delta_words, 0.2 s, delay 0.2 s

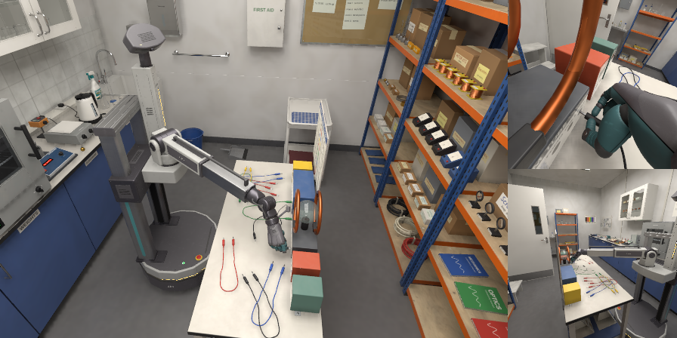R 157 1118 898, 40 92 -1, -3 1 -100, 0, tips 19 37 104, 19 57 103, 7 33 76, -8 29 69, -17 31 61. Base. Camera 1152, 0 59 81, 100 -1 0

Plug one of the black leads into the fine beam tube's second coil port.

R right 6 near 1t501509495i501492497m500499495r500500495l500500497 B500500500
